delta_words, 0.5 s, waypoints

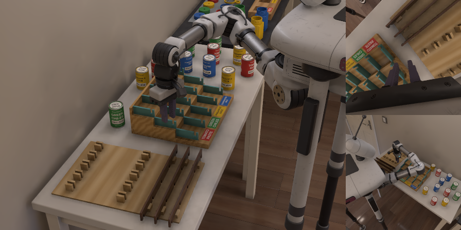R -44 920 1310, 0 100 0, -70 0 -72, 24. Base. Camera 1056, -2 57 82, 100 3 0

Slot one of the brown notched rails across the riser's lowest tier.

R right 31 up 1 near 82 cw 34 B500500500
